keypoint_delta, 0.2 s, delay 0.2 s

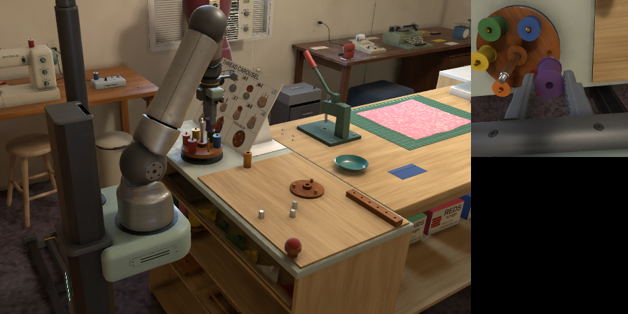R -72 619 1572, 0 100 0, 52 0 -85, 30. Base. Camera 786, 1 44 90, 100 -3 0

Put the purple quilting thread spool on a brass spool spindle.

R495530497516500475484500527 B500500500
